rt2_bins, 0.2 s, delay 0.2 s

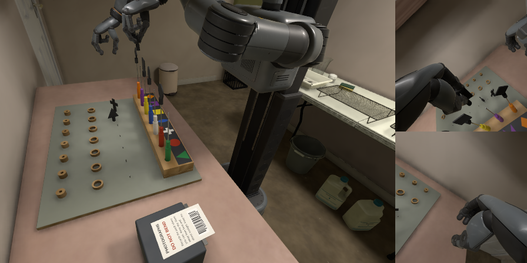R 558 -368 1025, 0 0 -100, 99 -10 0, 35, tips 16 21 123, 26 73 125, 6 72 125, -13 40 66. L 480 -125 1135, 8 -1 -100, -99 8 -8, 0, tips 17 -37 122, 24 -50 125, 6 -50 124, -13 -42 57. Base. Camera 621 606 1315, -40 -69 -60, -90 43 10

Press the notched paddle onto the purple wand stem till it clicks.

0 128 128 128 128 128 128 164 128 128 128 128 128 128 128 128 128 128 128 128 127 127 113 128 128 128 255 128 128 128 128 128 128 128 128 128 128 128 128 128 128 128
